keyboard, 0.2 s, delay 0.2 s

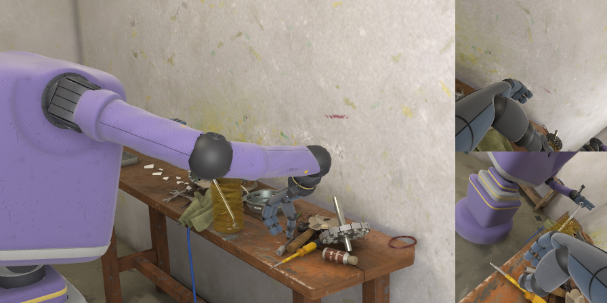R 92 662 1668, 4 100 -2, -72 4 69, 24, tips 17 20 105, 26 60 107, 7 60 107. L -204 521 2139, 59 -1 -81, -81 2 -59, 83, tips 17 11 104, 26 -92 107, 7 -92 107. Camera 1369, -1 27 96, 100 6 0

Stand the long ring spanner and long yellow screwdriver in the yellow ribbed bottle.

R> f1 x1
